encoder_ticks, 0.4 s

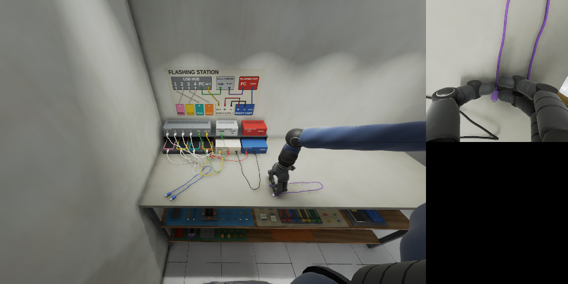R joints 96 68 -122 118 -65 -11 -45, 565 -457 2, 0 0 -100, -100 -4 0, 4, tips 0 -15 158, 15 9 160, -15 12 160. Torso joints 756. Base. Camera 139 -21 761, 76 -11 -65, -15 -99 0
3136,2823,661,3395,1304,1926,1539,4,0,-15,158,15,9,160,-15,12,160,756,0,0,2048

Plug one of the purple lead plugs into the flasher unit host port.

3134,2822,661,3394,1305,1925,1538,2,0,-14,158,15,4,160,-15,12,159,755,0,0,2048
